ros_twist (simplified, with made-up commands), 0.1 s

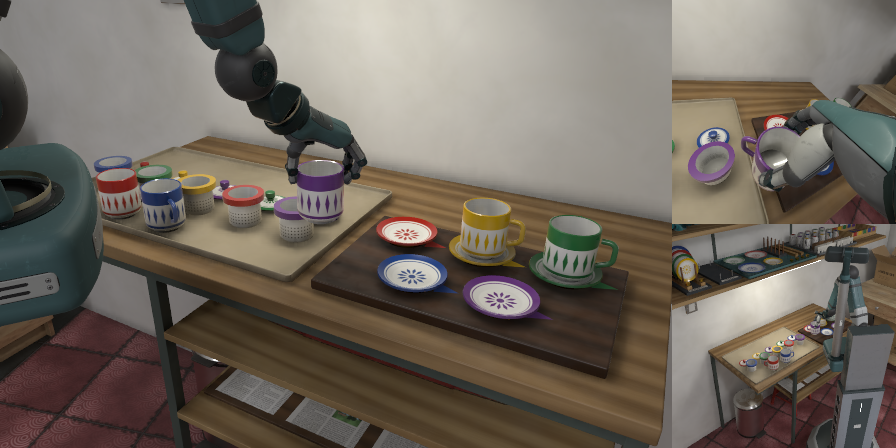R 481 172 165, 7 40 -91, 98 -18 0, 66, tips 15 5 124, 21 85 125, 4 86 125. Base. Camera 162 -597 484, 37 82 -44, 91 -41 0

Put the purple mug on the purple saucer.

twist: {linear: {x: 0.150, y: -0.188, z: -0.012}, angular: {x: -0.04, y: -0.02, z: -0.46}}
gripper: {position: 0.052}
thumb: {thumb_x: 0.000, thumb_y: 0.000, thumb_z: 0.000}
index: {index_x: 0.000, index_y: 0.000, index_z: 0.000}
middle: {middle_x: 0.000, middle_y: 0.000, middle_z: 0.000}
cmd_vel: {linear: {x: 0.000, y: 0.000}, angular: {z: 0.00}}
